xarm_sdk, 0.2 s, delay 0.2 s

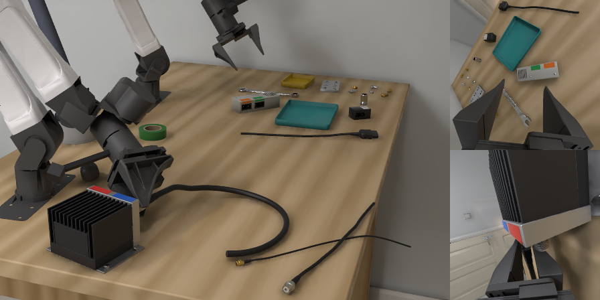R 295 -395 51, 71 -54 -45, -43 17 -89, 19. L 316 343 121, 58 -20 -79, -79 -38 -48, 75. Camera 636 -1279 510, -21 91 -36, 97 23 1
right.set_servo_cartesian([294.8, -395.3, 50.8, -116.8, -6.6, -123.7])
right.set_gripper_position(219)
left.set_servo_cartesian([316.1, 342.9, 121.2, -148.7, -22.2, -77.3])
left.set_gripper_position(850)

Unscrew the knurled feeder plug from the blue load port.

right.set_servo_cartesian([294.4, -395.2, 50.4, -129.1, -9.3, -121.7])
right.set_gripper_position(172)
left.set_servo_cartesian([316.1, 342.9, 121.1, -148.7, -22.2, -77.3])
